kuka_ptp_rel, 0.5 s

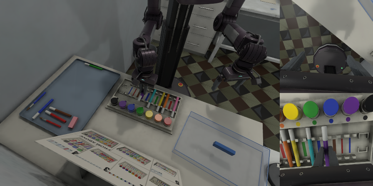R joints -12 -7 22 112 -32 -95 -140, 378 -303 57, 6 -4 -100, -52 -85 0, 11. L joints 1 -6 -12 103 -22 -106 33, 433 95 99, 0 0 -100, 0 -100 0, 110. Torso joints 829. Base. Camera 813 -396 670, -57 10 -82, 14 99 2

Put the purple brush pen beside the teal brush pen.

R: PTP_REL {A1 -1.06, A2 2.34, A3 -1.67, A4 -3.22, A5 0.10, A6 3.41, A7 2.29}
R: GRIP(0.0)
L: PTP_REL {A1 0.03, A2 -0.01, A3 0.01, A4 -0.05, A5 0.00, A6 0.01, A7 -0.01}
